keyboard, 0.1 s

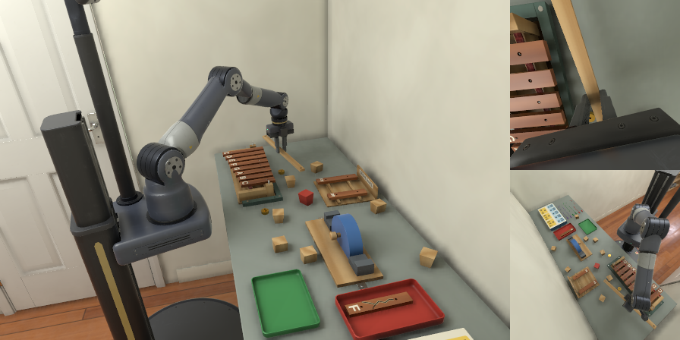R 57 663 1482, 0 100 0, 94 0 34, 21. Base. Camera 737, -4 45 89, 100 9 0

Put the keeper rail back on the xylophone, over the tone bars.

> a14 r8 s12 e2 x9
